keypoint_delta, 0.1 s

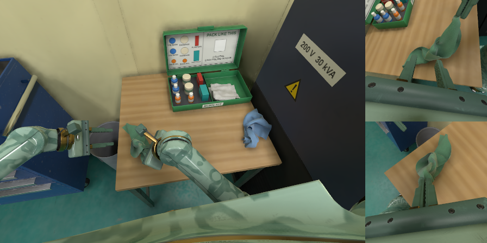R -121 540 241, -51 79 34, 35 -17 92, 2. L -266 529 285, 65 64 40, 13 43 -90, 39. Base. Head -11 56. Camera 687, 0 83 56, 100 0 0

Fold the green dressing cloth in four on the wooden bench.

R505464505501501504502496512 L500500500 B500500500 E500500
